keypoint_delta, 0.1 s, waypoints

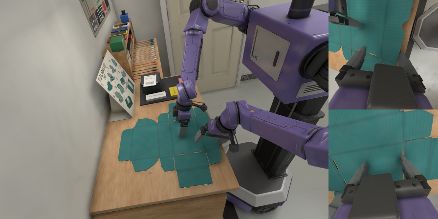R -19 625 553, -22 98 -2, -9 0 100, 94. L 96 601 438, -37 91 20, 93 38 2, 94. Base. Camera 642, -10 67 73, 99 15 0

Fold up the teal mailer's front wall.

R501514499503502498499499507 L488485516496504472497502461 B500500500
